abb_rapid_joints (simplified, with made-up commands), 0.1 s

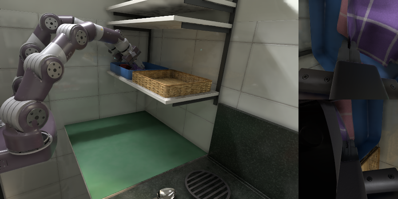R joints -31 31 7 58 -28 43 -48, 637 75 1253, 73 7 -68, 68 2 73, 2. L joints -1 16 6 85 5 28 -93, 625 174 1248, 71 -5 -70, -70 -1 -71, 4. Torso joints 739. Base. Camera 100 -836 1415, 53 79 -33, 84 -54 6
T_ROB_R: MoveAbsJ [-31.0,31.5,6.8,57.8,-27.7,43.2,-48.2], v10, fine, tool0;
T_ROB_R: g_MoveTo 2.4;
T_ROB_L: MoveAbsJ [-0.8,16.1,5.5,85.0,4.6,27.8,-92.9], v10, fine, tool0;
T_ROB_L: g_MoveTo 4.0;
Set_torso [739.1];
Set_base [0.0,0.0,0.0];

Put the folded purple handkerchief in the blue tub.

T_ROB_R: MoveAbsJ [-29.5,37.2,5.6,53.0,-26.5,42.6,-50.2], v300, fine, tool0;
T_ROB_R: g_MoveTo 0.0;
T_ROB_L: MoveAbsJ [-0.6,20.8,5.7,81.1,5.0,26.2,-93.5], v200, fine, tool0;
T_ROB_L: g_MoveTo 6.4;
Set_base [0.1,0.0,0.0];
